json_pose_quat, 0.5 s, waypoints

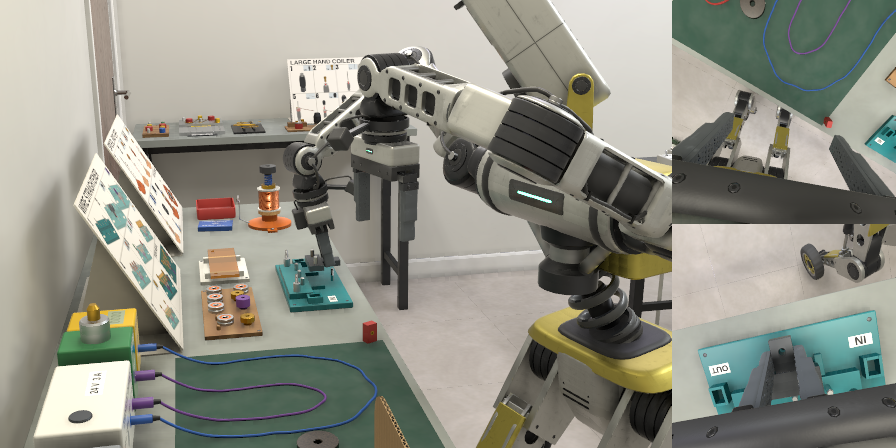R 206 -487 881, -21 7 -98, 32 95 0, 24. L 335 -67 1077, 0 0 -100, 0 -100 0, 110. Base. Camera 956 931 1413, -46 -84 -28, -88 48 -1
{"right": {"position": [0.206, -0.487, 0.881], "rotation": [0.110, -0.160, -0.981, -0.016], "gripper": 0.024}, "left": {"position": [0.335, -0.067, 1.077], "rotation": [0.000, 1.000, 0.000, 0.000], "gripper": 0.110}, "base": [0.000, 0.000, 0.000]}

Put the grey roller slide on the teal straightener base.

{"right": {"position": [0.207, -0.487, 0.870], "gripper": 0.000}}
